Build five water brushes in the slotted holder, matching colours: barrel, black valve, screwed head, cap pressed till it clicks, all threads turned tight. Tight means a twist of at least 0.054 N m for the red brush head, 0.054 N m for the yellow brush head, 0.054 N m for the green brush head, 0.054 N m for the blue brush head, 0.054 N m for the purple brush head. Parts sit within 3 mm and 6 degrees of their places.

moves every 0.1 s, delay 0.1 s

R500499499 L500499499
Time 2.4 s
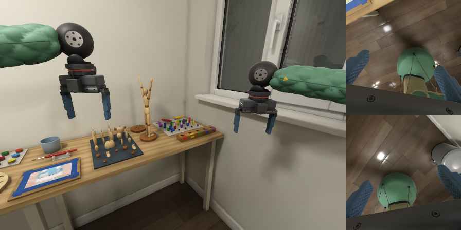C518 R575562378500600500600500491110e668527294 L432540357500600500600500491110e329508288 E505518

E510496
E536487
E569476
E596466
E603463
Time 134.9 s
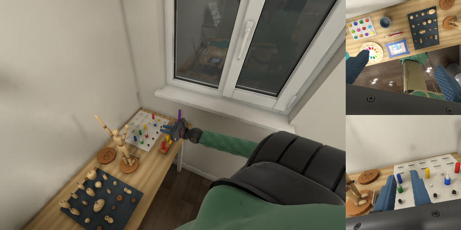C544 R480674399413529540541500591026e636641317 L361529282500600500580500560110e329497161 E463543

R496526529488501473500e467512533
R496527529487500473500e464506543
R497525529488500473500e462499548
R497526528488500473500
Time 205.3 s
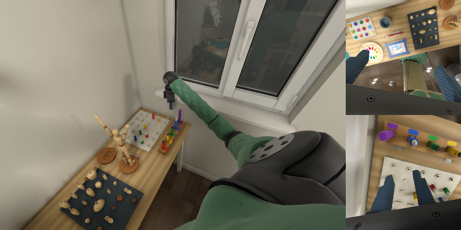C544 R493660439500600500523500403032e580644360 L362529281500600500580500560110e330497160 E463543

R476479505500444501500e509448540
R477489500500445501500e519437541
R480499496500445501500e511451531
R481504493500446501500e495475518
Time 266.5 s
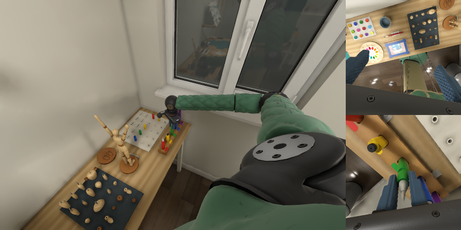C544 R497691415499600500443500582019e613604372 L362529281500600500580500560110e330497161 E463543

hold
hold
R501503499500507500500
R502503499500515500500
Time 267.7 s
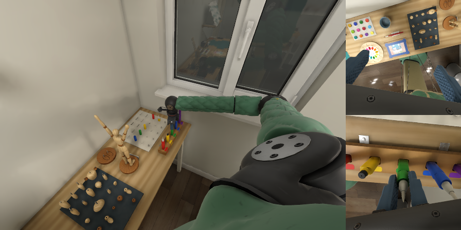C544 R497692415500600500525500597019e613608369 L361529281500600500580500560110e330497160 E463543

R501499498500528499500
R501499498500520500500
R500499499500511500500
R501499499
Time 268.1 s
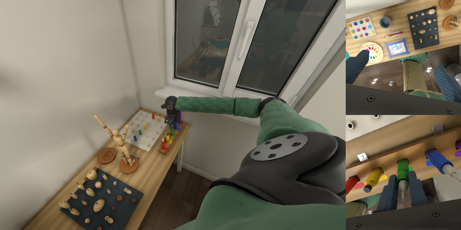C544 R497692414500600500557500582019e613610368 L362529281500600500580500560110e330497160 E463543

R501499499500501499500
hold
hold
R501499499500512500500
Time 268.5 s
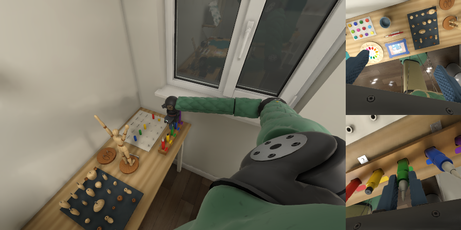C544 R497692414500600500558500581019e613610368 L362529281500600500580500560110e330497160 E463543

R501499499500526500500
R500499499500541500500e494509499
R500499499500551499500
R500499499500557500500
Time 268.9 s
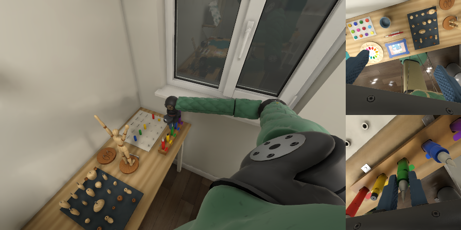C544 R497692414500600500586500551019e613612367 L362529281500600500580500560110e330497160 E463543

R500499499500559500500
R500499498500559500500
R500499499500560500500
R500499499500561500500
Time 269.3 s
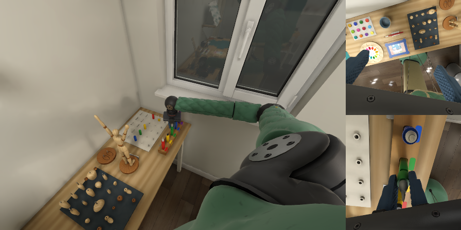C544 R497692414500600500596500472019e612618364 L362529281500600500580500560110e330497160 E463543

R500499499500561500500e492518493
R500499499501562500500
R500499499501562500500
R500499499500554500500
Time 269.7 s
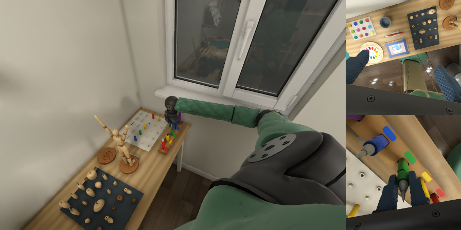C544 R497692415500600500540500408019e611625360 L362529281500600500580500560110e330497160 E463543

R501499499500540500510
R501498499500516500509
R501498499500491500500e496496506
R501497499500468500500
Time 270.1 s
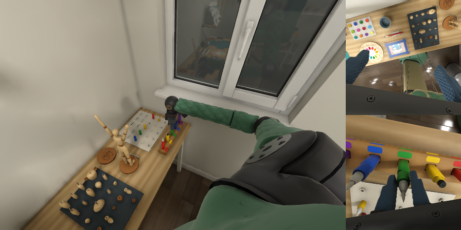C544 R497692415500600500498500400028e611628358 L362529281500600500580500560110e330497160 E463543

R500498499501452500500
R500498499500444500500
R501498499500443500500
R501498500500442500500
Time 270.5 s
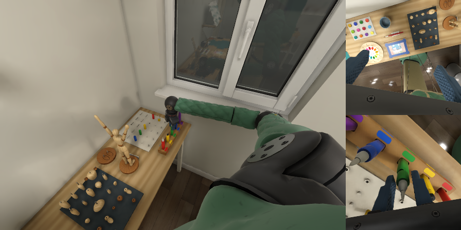C544 R497692415501600500560500420028e612621362 L362529281500600500580500560110e330497160 E463543

R500499499500442500500e497486511
R500498499499443500500
R500498499499442500500
R500499499500443501500
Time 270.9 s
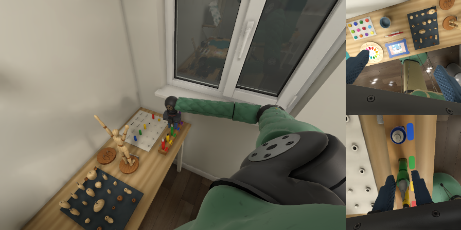C544 R497692414501600500600499491028e612615366 L362529281500600500580500560110e330497160 E463543

R501498499500443500500
R501498499500443500500
R500498499500442500500
R500499499500443500500
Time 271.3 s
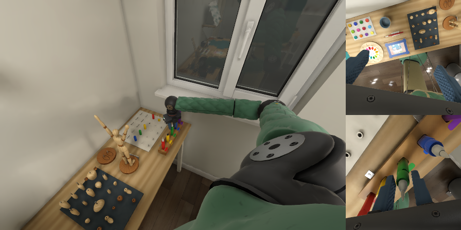C544 R497692414500600500575500566028e613611368 L362529281500600500580500560110e330497160 E463543

R500498499500443500500
R500498499500442500500e494491509
R500498499500442500500
R501498499500443500500
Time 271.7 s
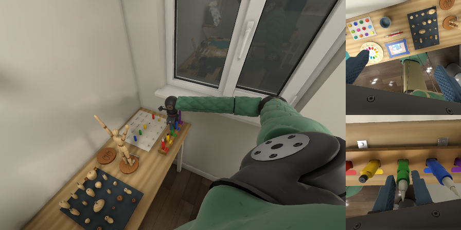C544 R497692414500600500504500600028e612606371 L362529281500600500580500560110e330497160 E463543

R500498499500442500500
R500498499500443500500
R500499499500442500500
R501499499500442500500
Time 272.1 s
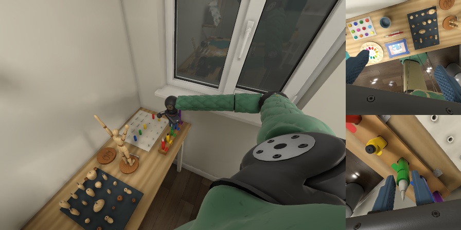C544 R497692414500600500430500571028e612603372 L362529281500600500580500560110e330497160 E463543

R501498499500443500500
R500498499500451500500
R500498499500463500489
R500499498500485500500e494499504
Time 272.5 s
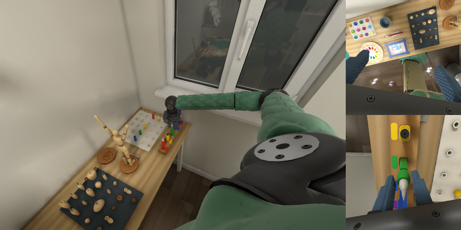C544 R497692414500600500400500505028e612601373 L362529281500600500580500560110e330497160 E463543

R500498499500509500500
R500498499500532500500
R500499499500548500500
R500499499500555500500
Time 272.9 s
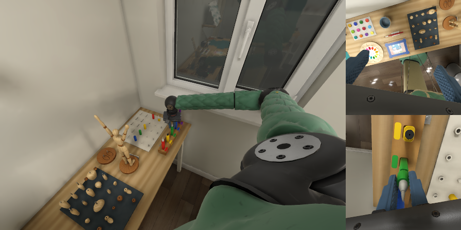C544 R497692414500600500403500524020e612601373 L362529281500600500580500560110e330497160 E463543

R501500499500559500500
R501500499501559500500
R501500499501558500500
R500500499500557500500e494510499
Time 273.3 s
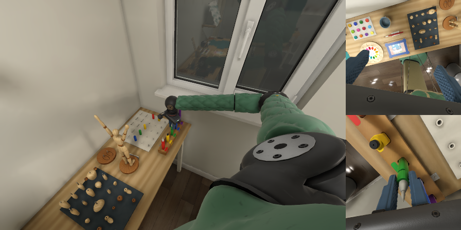C544 R497692415500600500451500587020e613605371 L362529281500600500580500560110e330497160 E463543

R500500499500558500500
R500499499500557500500
R500499499500558500500
R500500499500558500500
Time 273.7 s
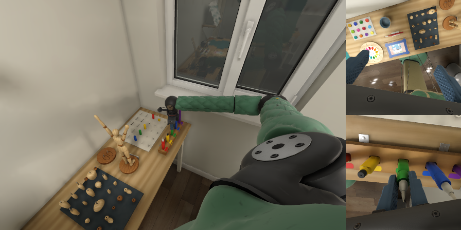C544 R497692415500600500530500595020e613608369 L362529281500600500580500560110e330497160 E463543

R500500499500558500500
R501499499500558500500
R501499499500558500500
R500499499501558500500e494514495
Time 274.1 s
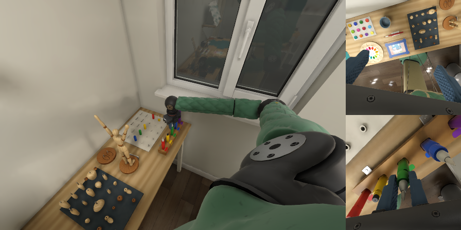C544 R497692415500600499590500543020e613613367 L362529281500600500580500560110e330497160 E463543

R500499499501557500500
R500499499500559500500
R501499499500558500500
R500499499500557500500e493517494
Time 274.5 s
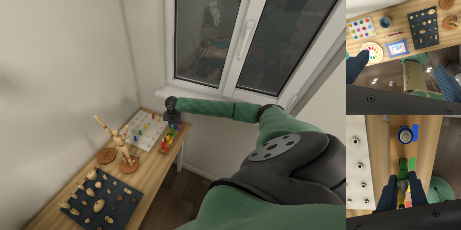C544 R497692415500600500593500463020e612619364 L362529281500600500580500560110e330497160 E463543

R500499499500557500500
R500499499500558500500
R500499499501557499500
R500500498501550499500
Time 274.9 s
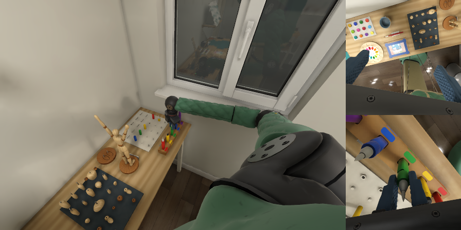C544 R497692415500600500538500407020e611625360 L362529281500600500580500560110e330497160 E463543

R501499499500538500500e493514494
R501499499500523500500
R501499499500510500500
hold
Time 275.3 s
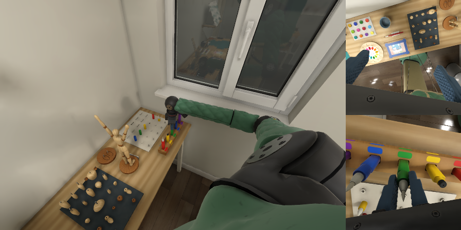C544 R497692415500600500491500400020e610629358 L362529281500600500580500560110e330497160 E463543

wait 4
R501500499
hold
hold
R501499499500489500509
R500499499500476500500
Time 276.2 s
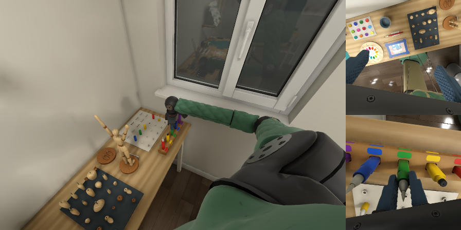C544 R497692415500600500492500400020e611628358 L362529281500600500580500560110e330497161 E463543

R500499500500460500500
R500498500500449500500
R501497499500443500500e498483513
R501498499500442500500
